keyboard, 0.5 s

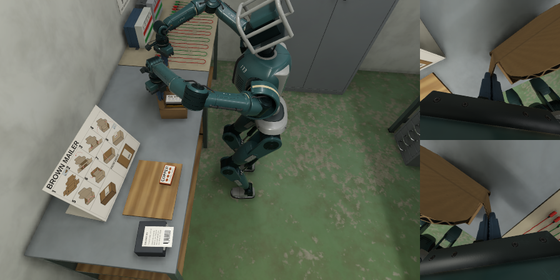R -250 919 1183, -3 100 -4, -75 0 66, 2. L -245 915 915, -4 100 4, 75 0 67, 2. Base. Camera 1965, 0 81 58, 100 0 0

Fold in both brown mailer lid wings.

R> d13 s22 e35 j1 x2 L> d14 w22 q36 x1
